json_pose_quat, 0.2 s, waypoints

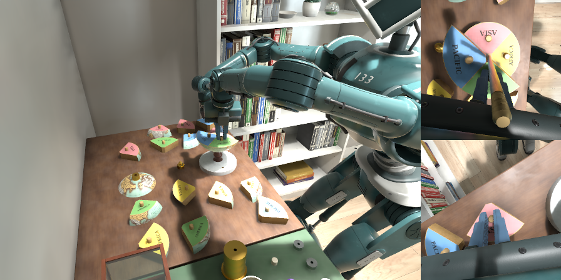R 470 -257 45, -34 -2 -94, -3 100 -1, 11. L 467 -55 141, 1 -18 -98, -100 -9 0, 11. Base. Camera 481 727 616, 2 -85 -53, -100 -3 -1
{"right": {"position": [0.470, -0.257, 0.045], "rotation": [0.171, 0.015, -0.985, 0.005], "gripper": 0.011}, "left": {"position": [0.467, -0.055, 0.141], "rotation": [0.061, 0.734, -0.674, 0.065], "gripper": 0.011}, "base": [0.000, 0.000, 0.000]}

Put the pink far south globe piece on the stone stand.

{"right": {"gripper": 0.000}, "left": {"position": [0.467, -0.054, 0.139], "rotation": [0.061, 0.734, -0.674, 0.064], "gripper": 0.026}}
